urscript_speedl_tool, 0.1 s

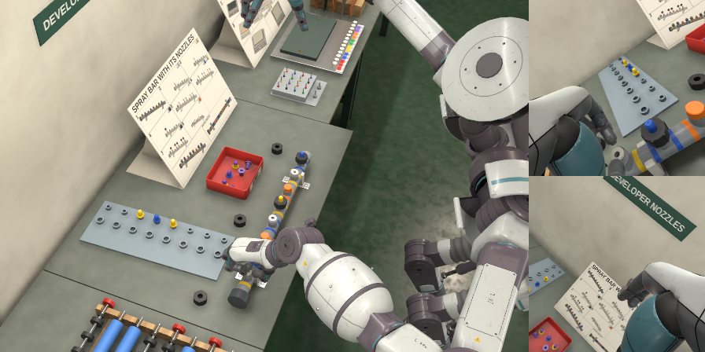R 63 897 1356, 0 100 0, -99 0 10, 119, tips 21 -14 152, 30 130 154, 6 130 155. L 6 1319 883, -7 100 2, 94 7 -35, 11, tips 24 -36 133, 26 -81 135, 8 -54 93. Base. Camera 1398, 3 73 68, 100 -4 0

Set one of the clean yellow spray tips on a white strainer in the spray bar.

speedl(in_tool([0.000, 0.000, 0.000, 0.00, 0.00, 0.00]), a=5) # right
rq_move(0) # right
set_thumb([0.000, 0.000, 0.000]) # right
set_index([0.000, 0.000, 0.000]) # right
set_middle([0.000, 0.000, 0.000]) # right
speedl(in_tool([0.000, -0.008, -0.115, 0.00, 0.00, 0.00]), a=5) # left
rq_move(231) # left
set_thumb([0.000, 0.000, 0.000]) # left
set_index([0.000, 0.000, 0.000]) # left
set_middle([0.000, 0.000, 0.000]) # left
set_base([0.000, 0.000, 0.00])
